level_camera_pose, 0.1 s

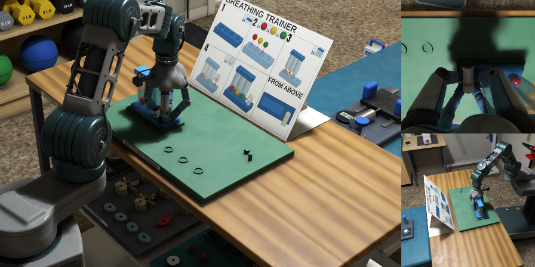R -69 971 1549, 0 100 2, 8 -2 100, 16, tips 0 -17 156, 18 0 156, 0 18 157, -17 0 156. Camera 1035, 1 56 83, 100 -2 0
R483743637500600502508498600016t500500500i500500500m500500500r500500500

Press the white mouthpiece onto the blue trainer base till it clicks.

R483743637500600502508498600022t500496500i504500500m500505500r496500500
